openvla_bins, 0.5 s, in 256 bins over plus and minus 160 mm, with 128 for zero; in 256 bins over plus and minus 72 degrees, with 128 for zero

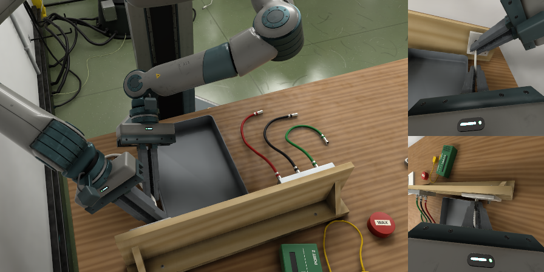R -98 175 754, 57 61 55, -81 54 24, 11. L -120 137 815, 11 98 -16, -89 2 -46, 6. Base. Camera 1578, 0 -63 -77

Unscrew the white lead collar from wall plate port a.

131 127 129 103 74 173 12 128 128 128 128 128 128 0 128 128 128
